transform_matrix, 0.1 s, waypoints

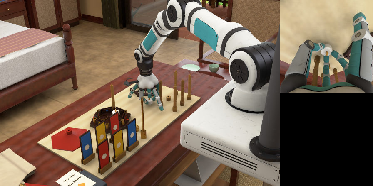R 642 -297 36, 0 -11 -99, -3 -99 11, 28, tips 0 -21 146, 99 -32 140, 13 19 146, -13 18 145, -98 -32 140. Base. Camera -240 844 875, 56 -68 -49, -78 -62 -4
matrix: 1.000 -0.029 -0.005 0.642 -0.029 -0.994 -0.108 -0.297 -0.002 0.108 -0.994 0.036; gripper: 0.028; thumb: 0.000 -0.021 0.146; index: 0.099 -0.032 0.140; middle: 0.013 0.019 0.146; ring: -0.013 0.018 0.145; little: -0.098 -0.032 0.140
base: 0.000 0.000 0.000

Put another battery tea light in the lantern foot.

matrix: 1.000 -0.028 0.000 0.642 -0.028 -0.995 -0.101 -0.297 0.003 0.101 -0.995 0.061; gripper: 0.013; thumb: 0.000 0.002 0.131; index: 0.093 -0.030 0.143; middle: 0.000 0.000 0.133; ring: 0.000 0.001 0.134; little: -0.094 -0.030 0.144
base: 0.000 0.001 0.000
